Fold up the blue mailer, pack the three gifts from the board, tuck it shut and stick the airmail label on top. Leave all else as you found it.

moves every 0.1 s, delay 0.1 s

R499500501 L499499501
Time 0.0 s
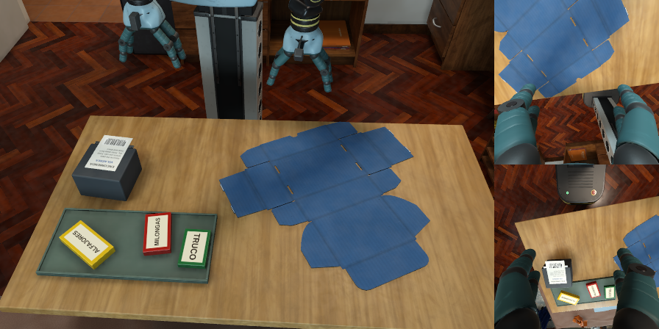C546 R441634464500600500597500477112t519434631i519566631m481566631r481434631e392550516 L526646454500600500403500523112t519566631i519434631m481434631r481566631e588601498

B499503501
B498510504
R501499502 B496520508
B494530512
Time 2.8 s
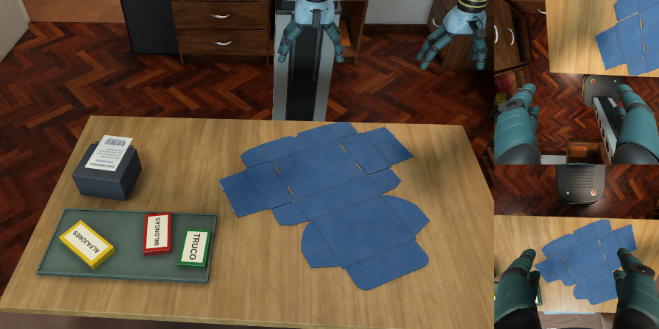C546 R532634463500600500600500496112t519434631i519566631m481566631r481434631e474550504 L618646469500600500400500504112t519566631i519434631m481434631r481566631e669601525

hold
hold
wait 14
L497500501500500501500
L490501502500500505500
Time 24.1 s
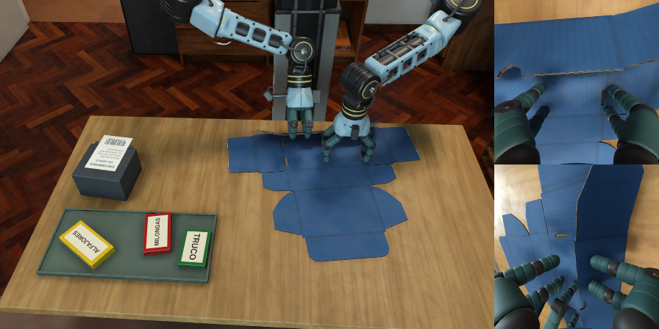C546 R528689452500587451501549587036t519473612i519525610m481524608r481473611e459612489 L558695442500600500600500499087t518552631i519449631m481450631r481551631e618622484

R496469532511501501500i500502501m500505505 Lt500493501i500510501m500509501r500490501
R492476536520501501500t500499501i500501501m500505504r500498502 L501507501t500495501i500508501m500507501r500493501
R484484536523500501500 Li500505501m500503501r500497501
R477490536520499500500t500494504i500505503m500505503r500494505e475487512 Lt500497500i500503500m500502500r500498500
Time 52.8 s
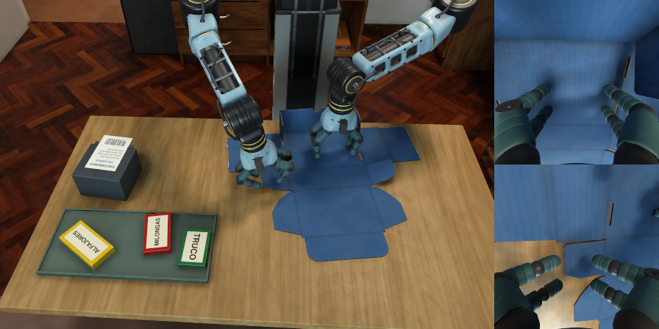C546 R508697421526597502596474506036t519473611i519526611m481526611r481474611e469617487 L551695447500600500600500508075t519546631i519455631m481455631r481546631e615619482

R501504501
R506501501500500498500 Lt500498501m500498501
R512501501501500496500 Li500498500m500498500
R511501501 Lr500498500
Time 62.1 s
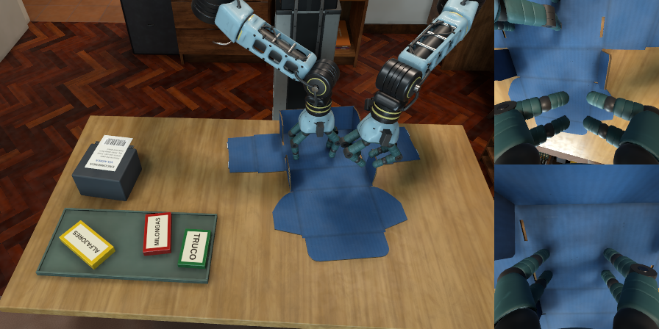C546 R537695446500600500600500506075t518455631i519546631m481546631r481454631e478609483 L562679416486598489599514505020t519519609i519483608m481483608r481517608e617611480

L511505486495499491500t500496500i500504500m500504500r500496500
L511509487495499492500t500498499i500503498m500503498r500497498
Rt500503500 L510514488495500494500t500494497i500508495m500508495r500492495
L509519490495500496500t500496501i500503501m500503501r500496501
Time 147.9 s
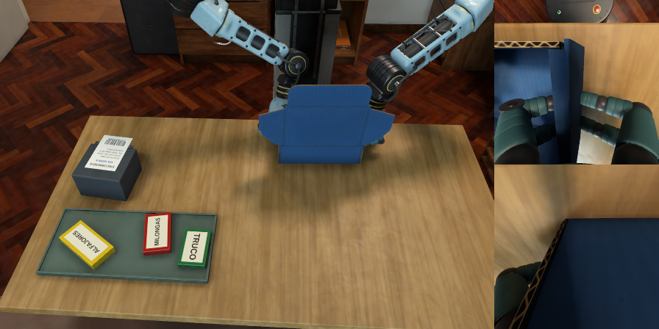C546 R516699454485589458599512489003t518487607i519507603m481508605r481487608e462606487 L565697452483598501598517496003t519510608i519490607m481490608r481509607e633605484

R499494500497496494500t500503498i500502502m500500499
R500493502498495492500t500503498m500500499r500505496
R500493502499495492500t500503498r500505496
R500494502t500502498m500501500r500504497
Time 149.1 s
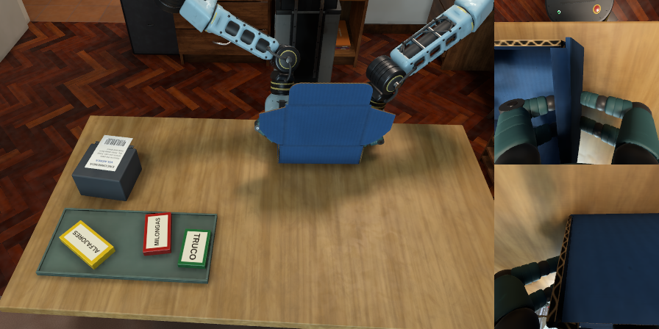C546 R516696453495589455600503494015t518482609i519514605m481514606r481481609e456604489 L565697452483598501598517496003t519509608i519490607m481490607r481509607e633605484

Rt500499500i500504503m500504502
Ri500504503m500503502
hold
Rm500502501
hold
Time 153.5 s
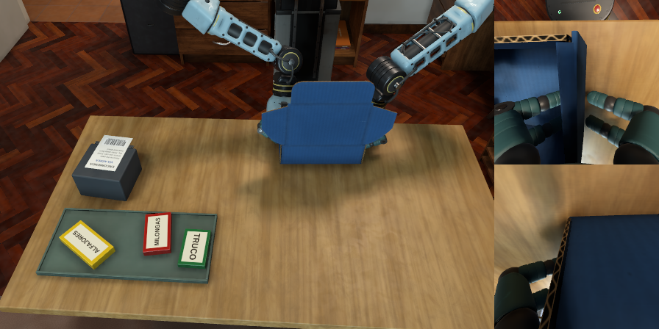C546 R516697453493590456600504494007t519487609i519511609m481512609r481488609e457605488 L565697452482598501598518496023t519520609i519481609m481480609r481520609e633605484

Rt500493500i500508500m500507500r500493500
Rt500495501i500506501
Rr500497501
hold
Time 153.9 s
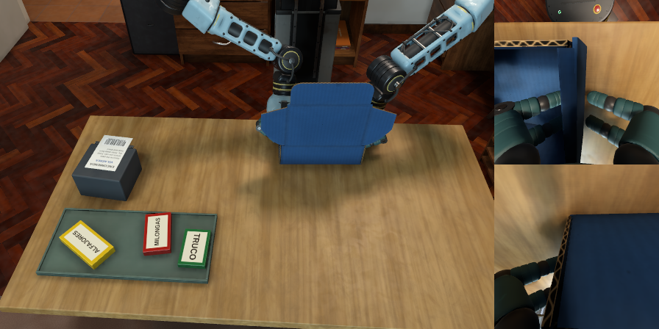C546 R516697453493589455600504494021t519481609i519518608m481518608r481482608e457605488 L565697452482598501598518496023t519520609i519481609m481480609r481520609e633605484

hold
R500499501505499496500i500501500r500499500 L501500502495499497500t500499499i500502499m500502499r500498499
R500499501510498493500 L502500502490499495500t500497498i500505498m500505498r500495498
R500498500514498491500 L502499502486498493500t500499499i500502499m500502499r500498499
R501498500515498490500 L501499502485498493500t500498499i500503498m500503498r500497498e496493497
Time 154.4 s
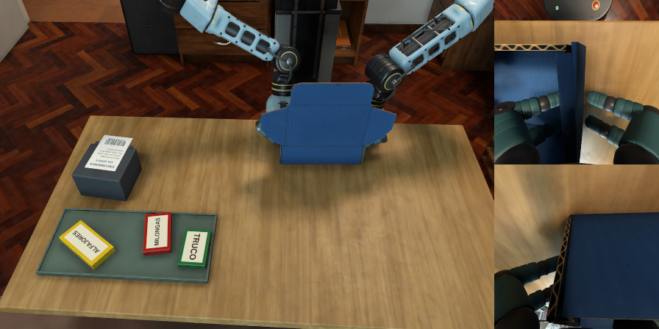C546 R516697453497591460600501495022t519481609i519519609m481519609r481481609e455604489 L565697452485599496599515496020t519519608i519482609m481482609r481518608e633604484

R501498500515497489500 L501499502484498493500t500500501i500499501m500499501r500501501
R501498500515497489500 L502499502484498493500
R501498500515497489500 L502499502484498493500
R501498500515498489500 L502499502484498493500i500499501
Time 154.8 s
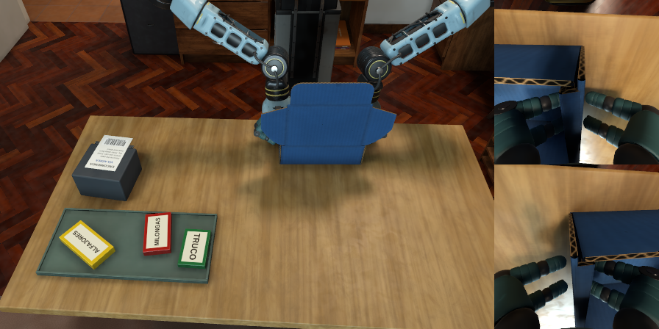C546 R517696454510597477599489497022t519481609i519519609m481519609r481480609e451603491 L566697452493597476600506496018t519518608i519483608m481483608r481517608e632602483

R502499500515498489500 L502500502485498493500
R501499501514498490500e498505502 L502500502486498494500
R501499500509498493500 L501500501490499496500
hold
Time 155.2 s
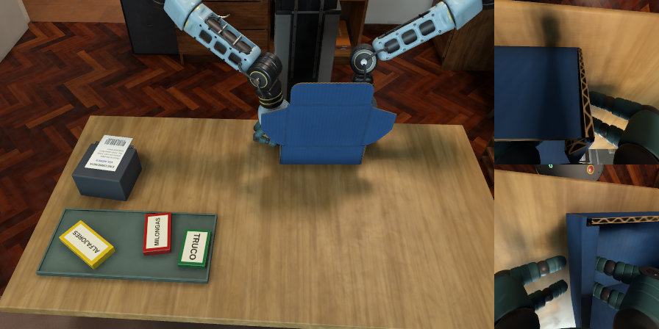C546 R518696454523597495597477496022t519481609i519519609m481519609r481480609e449604492 L567697452502591459600497499019t519518609i519483609m481483609r481518609e629604483

R501499501 L501499501498500499500
hold
hold
L500500501
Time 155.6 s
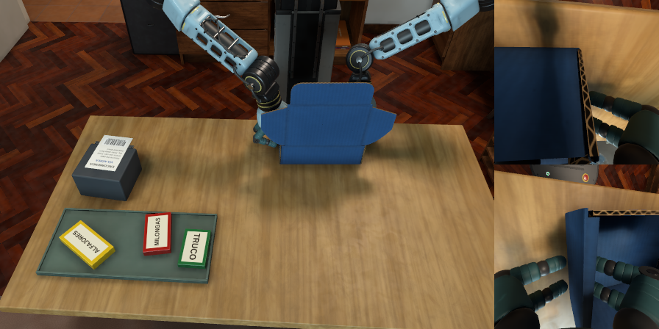C546 R518696454526596499596474497022t519481609i519519609m481519609r481480609e449604493 L567696452504589455600495499019t519518609i519483609m481483609r481518609e628605482

hold
Lt500499500i500501500m500501500r500499500
Lt500498499i500504498m500504498r500496498
Lt500499500i500501500m500501500r500499500
Lt500497499i500504498m500504498r500496498
Lt500499500i500501500m500501500r500499500
Lt500498499i500504498m500504498r500496498
Lt500497498i500506496m500506497r500494497
Lt500496498i500507496m500507497
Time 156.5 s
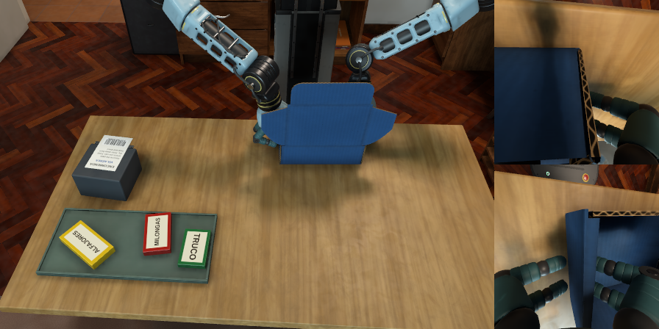C546 R518696454526596499596474497022t519481609i519519609m481519609r481480609e449604493 L567696452504589455600495499012t519515608i519486608m481486607r481513607e628605482

Lt500498499i500504498m500503498r500497499
L500500501t500499499i500503498m500503498r500497498
Li500503498
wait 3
L501503501500500499500i500502499m500502499r500498499
L501507501500499498500t500500501m500501499
L501510501t500501501i500501499r500499499e493504498
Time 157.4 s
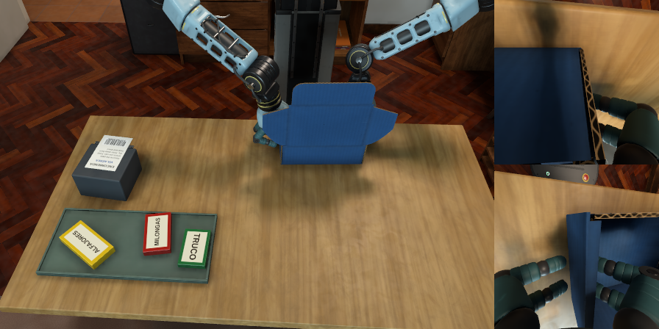C546 R518696454526596499596474497022t519481609i519519609m481519609r481480609e449604493 L567697452504589455600495499007t519512606i519489606m481490606r481511606e628605482

L501512501r500499500e493505498
L501513501m500500501
L502514500r500499500
Li500500501
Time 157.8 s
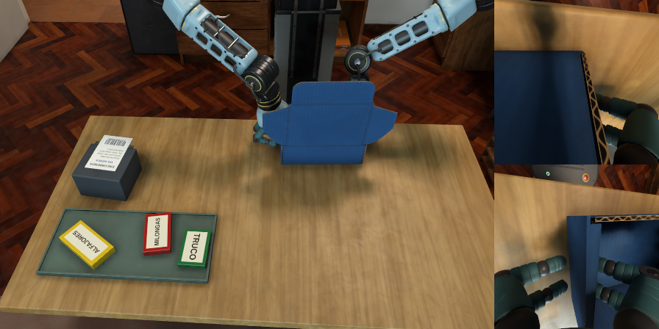C546 R518696454526596499596474497022t519481609i519519609m481519609r481480609e449604492 L567698452505590456600494500007t519513607i519489606m481490606r481512606e627605482

hold
hold
Lt500498500i500502500m500502499r500497500
hold
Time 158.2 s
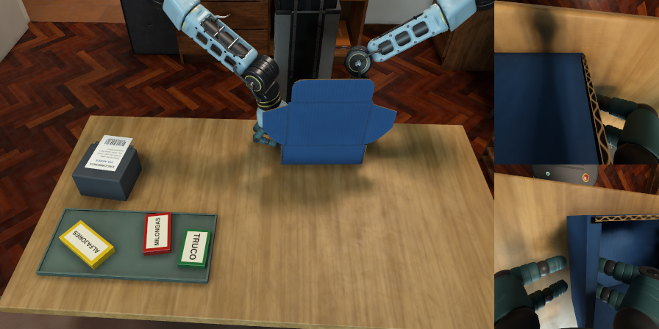C546 R518696454526596499596474497022t519481609i519519609m481519609r481480609e449604492 L567698452505591458600494500007t519513607i519489607m481489607r481512606e627605482

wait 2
Rt500499500i500501500m500502500r500499500 L502502499495501501500m500501500
L503495500495501502500r500498500
Rt500499500 L502494500t500499500i500501500r500499500
L501495500496500502500t500501500i500499499m500499499r500501499
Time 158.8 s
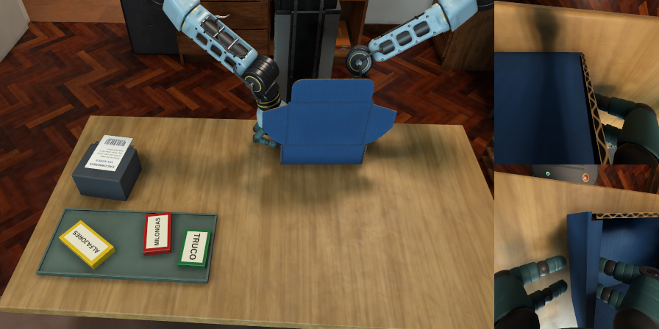C546 R518696454526596499596474497024t519480609i519520609m481520609r481480609e449604492 L567698452504590458600496499006t519512607i519489607m481489607r481512607e628605482

Lt500503500i500497499m500497499r500503499
Lt500506499i500495499m500495499r500505499
Lt500507501i500492501m500492501r500507501
Lt500505501
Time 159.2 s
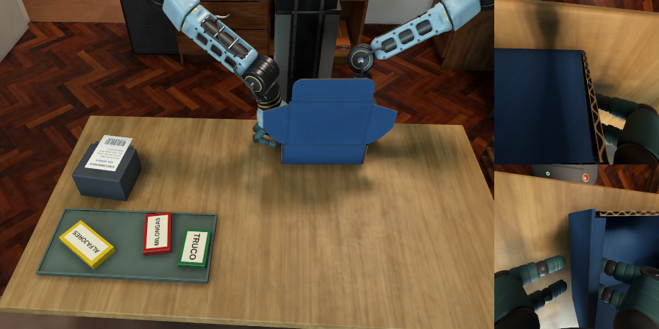C546 R518696454526596499596474497024t519480609i519520609m481521609r481479609e449604493 L567696452502589455600497499012t519515608i519487607m481487607r481514607e629604482

Lm500496502
R500498501500500501500 L501499501501500500500i500498501r500502501
R500488501500500506500 L501492501507500500500i500499501m500499501
R500475501500500511500t500497500i500503500m500503500r500497500 L501483501513500500500t500502501i500497501m500497501r500502501
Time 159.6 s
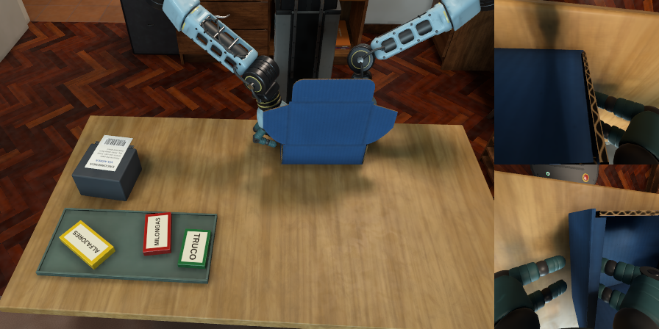C546 R518696454526597499596474497025t519480609i519520609m481521609r481479609e449604493 L567697452502589455600497499023t519520609i519481608m481481609r481520608e629604483

R500465500500499516500 L501476500518501501500
R496462501500500518500e516471489 L501473500520501501500m500498500
R482464506501504515500 L501472500522500502500t500501500r500501500
R464469512501509511500t500498501i500503501m500502501r500498501 L500471502522500502500t500503500i500497500m500498500r500503500e500483499
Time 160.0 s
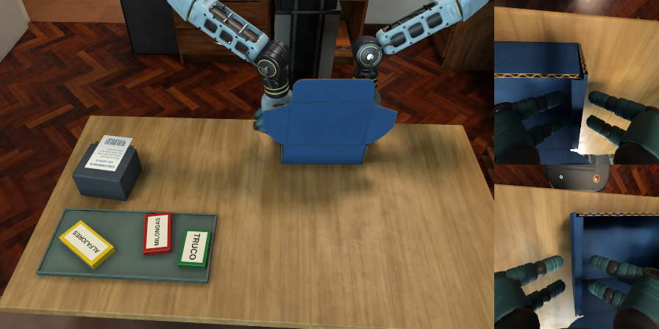C546 R517685454510599499599490497030t519477609i519523609m481523609r481477609e453597490 L568690452502596472600498498027t519522609i519478609m481478609r481521609e631598483

R448475517501513506500r500498501 L501468509520500502500
R439479520501515503500 L503465517515501501500t500503501i500497501m500496501r500504501
R436482522501517501500t500499500 L507466526510501501500i500498501
R437483522501517500500t500498501i500501501m500502501r500498501 L510468532t500502502i500497502m500497502r500503502
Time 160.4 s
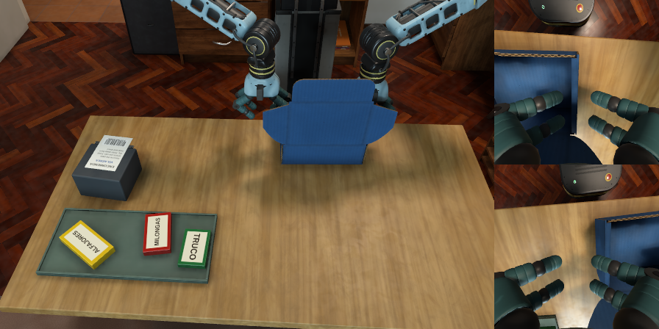C546 R502676459501600499599499484034t519475610i519525610m481525609r481475610e442589497 L569679455500600496600500498032t519524610i519476609m481477609r481524609e633592484

R437483522501517501500i500501501e457497552 L511471532t500502501i500498501m500498501
R439484521501516501500e463499554 L510475528
R445486519501515501500m500501501e471502550 L506484519
R456489516501512500500
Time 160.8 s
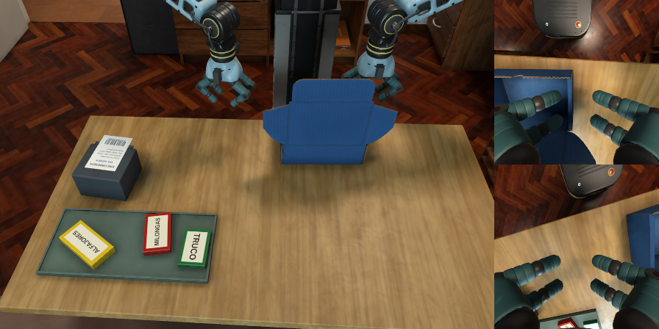C546 R479669466501600499593499464036t519473611i519526611m481526610r481474610e426588516 L572668465499600500600501497036t519527611i519474611m481474611r481526611e641587488

R472493510
R487497506501504501500
hold
hold
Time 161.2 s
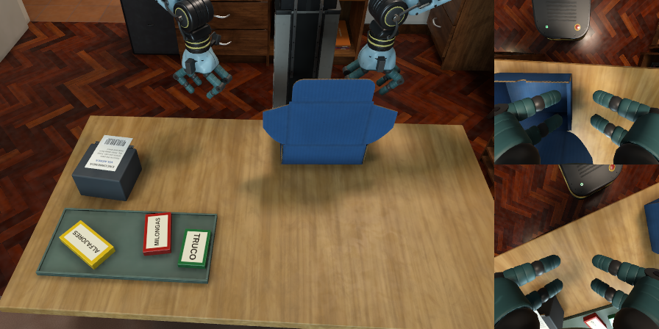C546 R468667471501600500589499454037t519473611i519526611m481527611r481474611e421590528 L572666467500600500600500497037t519527611i519474611m481474611r481526611e642587489

hold
hold
hold
L501500501t500501502i500498502m500498502r500502502
Lt500510511i500489511m500490511r500510511
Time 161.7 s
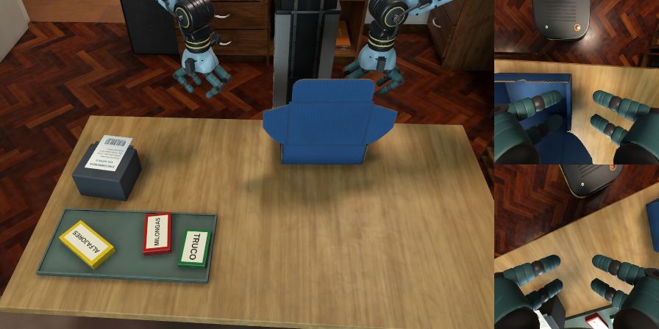C546 R467667471500600500589500454037t519473611i519526611m481527611r481474611e421590528 L572666467500600500600500497037t519527611i519474611m481474611r481526611e642587489

Lt500523518i500475519m500475519r500525519
Lt500532517i500466518m500466518r500533518
Lt500526510i500471511m500471511r500529511
hold
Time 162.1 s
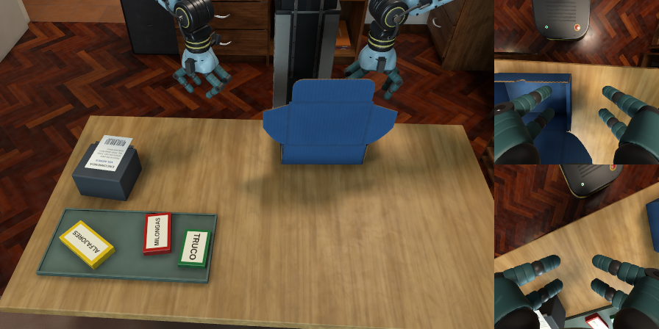C546 R468667471500600500589500454037t519473611i519526611m481527611r481474611e421590528 L573667467500600500600500497079t519548628i519453628m481453628r481547628e642587489

Lt500508500i500491500m500491500r500509500
hold
hold
Rt500498502i500502502m500502502r500498502
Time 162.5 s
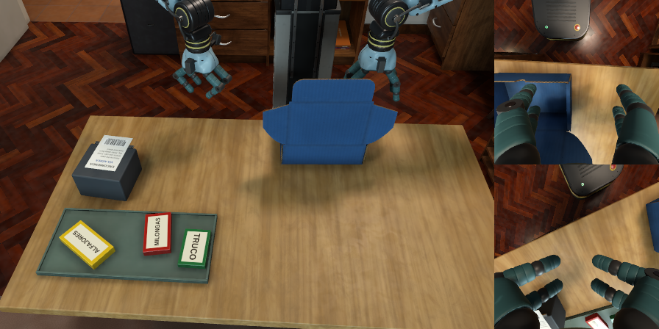C546 R468667471500600500589500454037t519473611i519526611m481527611r481474611e421590528 L573667467500600500600500497112t519566631i519434631m481434631r481566631e642587489

Rt500490511i500511511m500510511r500489511
Rt500477518i500525519m500524519r500475519
Rt500469517i500534518m500533518r500466518
Rt500474510i500529511m500529511r500471511
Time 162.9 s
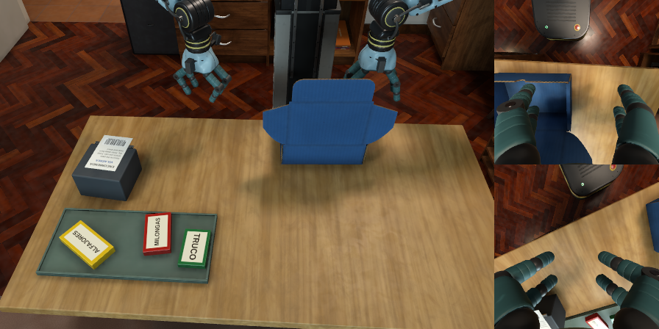C546 R468667471500600500589500454067t518458625i519541624m481541625r481459624e421590528 L573667467500600500600500497112t519566631i519434631m481434631r481566631e642587489

hold
Rt500492500i500509500m500509500r500491500
hold
hold
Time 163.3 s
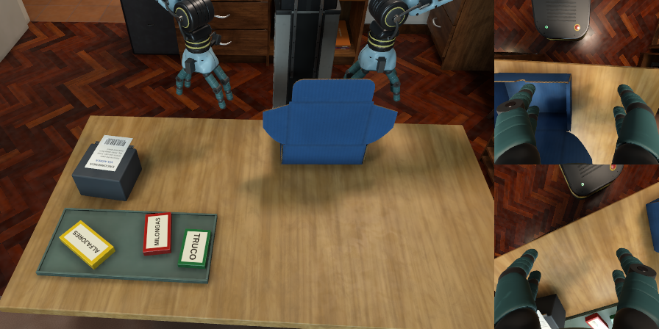C546 R468667471500600500589500454112t518436631i519565631m481565631r481435631e421590528 L573667467500600500600500497112t519566631i519434631m481434631r481566631e642587489

Rt500499500 B499499502
B497496507
B494491515
B490486524
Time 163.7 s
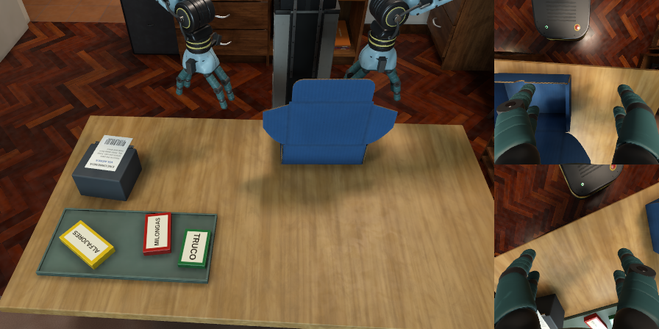C546 R468667470500600501589500455112t518434631i519567631m481566631r481434631e421590527 L573667469500600500600500499112t519566631i519434631m481434631r481566631e642587490

B487482532
B484477539
B482473546
B479469553
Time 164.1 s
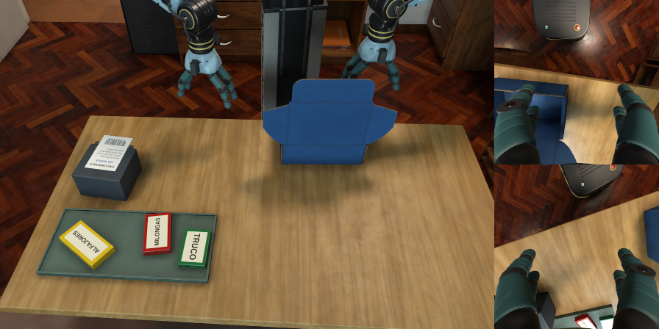C546 R470666469500600500593500464112t518434631i519567631m481566631r481434631e417590521 L574667478500600500600500509112t519566631i519434631m481434631r481566631e641587505

B477466560
B475462565
B473459570
B472457574
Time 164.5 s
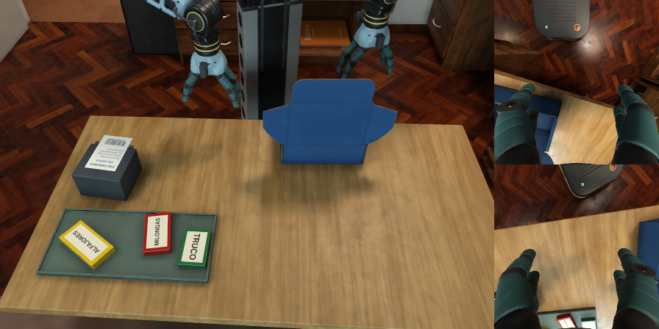C546 R473666467500600500598500482112t518434631i519567631m481566631r481434631e412590509 L575667495499600500596501527112t519566631i519434631m481434631r481566631e636587533

B471455577
B470453580
B469452582
R499500500 B469451583
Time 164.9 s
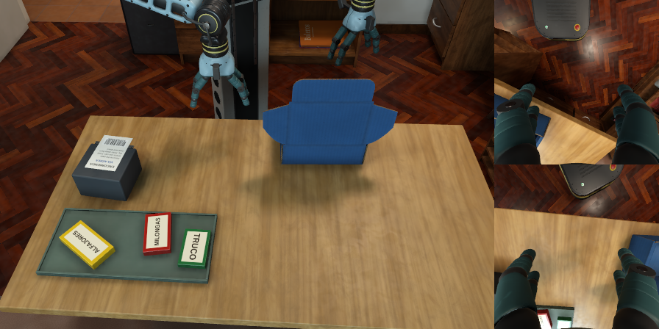C546 R479667465500600501600500506112t518434631i519567631m481566631r481434631e409590492 L570667517499600500587500549112t519566631i519434631m481434631r481566631e621587567

B469451582
B469452582
B470453581
B471454579
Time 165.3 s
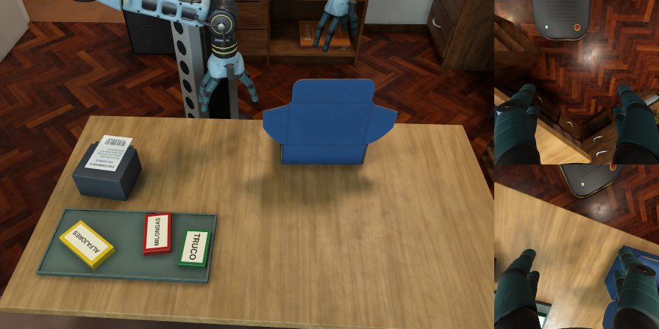C546 R484667465500600501595500531112t518434631i519567631m481566631r481434631e410590474 L560667538500600500572500569112t519566631i519434631m481434631r481566631e597587599

B472455575
B473458571
B474461567
B476464561
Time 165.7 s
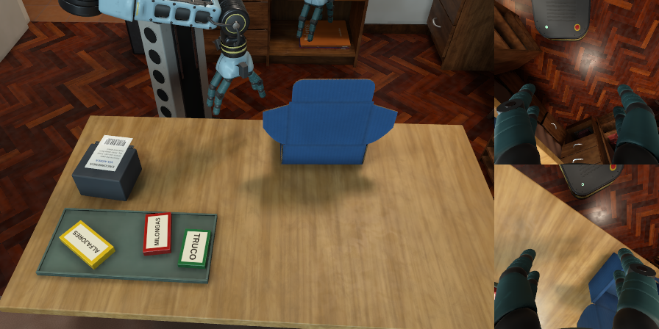C546 R489667465500600501586500551112t518434631i519567631m481566631r481434631e416590457 L547667553500600500555500584112t519566631i519434631m481434631r481566631e568587622

B478468555
B481472549
B484476543
B486480535
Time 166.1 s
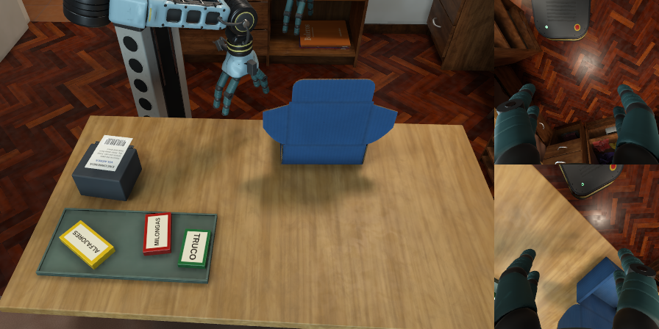C546 R492667467500600501577500564112t518434631i519567631m481566631r481434631e422590447 L535666563500600500541500591112t519566631i519434631m481434631r481566631e544587634

B489485527
B492489519
B496494511
hold
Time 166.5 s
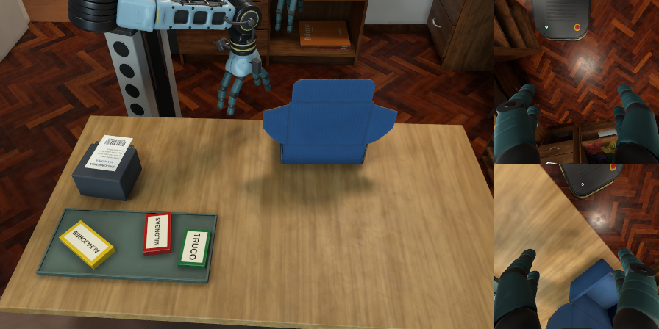C546 R494667467500600501572500570112t518434631i519567631m481566631r481434631e426590441 L529667567500600500534500594112t519566631i519434631m481434631r481566631e531587639

B499500501
B499499502
B498498504
B498497505
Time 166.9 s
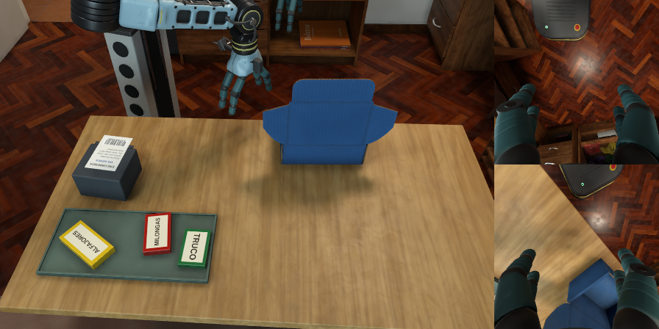C546 R494667468500600500571500570112t518434631i519567631m481566631r481434631e426590441 L529667567500600500533500594112t519566631i519434631m481434631r481566631e530587640

B497496506
B497495507
B497495508
B496495510
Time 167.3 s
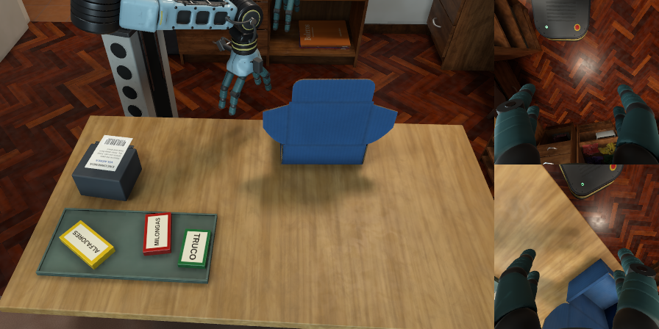C546 R494667468500600500570500572112t518434631i519567631m481566631r481434631e426590440 L527667568500600500531500595112t519566631i519434631m481434631r481566631e527587640

B495494511
B495493512
B495493512
B495493513
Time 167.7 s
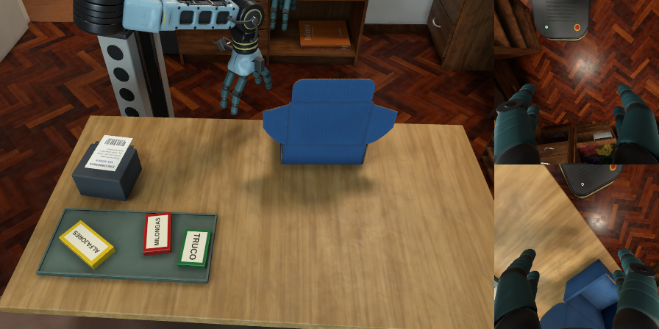C546 R495667468500600500567500574112t518434631i519567631m481566631r481434631e428590438 L524667569500600500528500596112t519566631i519434631m481434631r481566631e522587642

B494492514
B494492515
B494492515
B494491515
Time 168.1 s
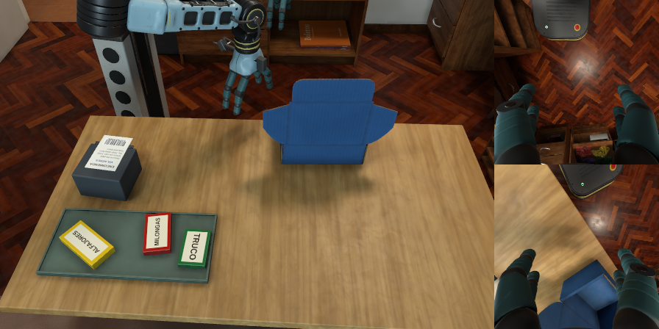C546 R496667469500600500564500577112t518434631i519567631m481566631r481434631e430590436 L521667571500600500524500597112t519566631i519434631m481434631r481566631e515587643

B494491515
B494491515
B493491515
B493491516
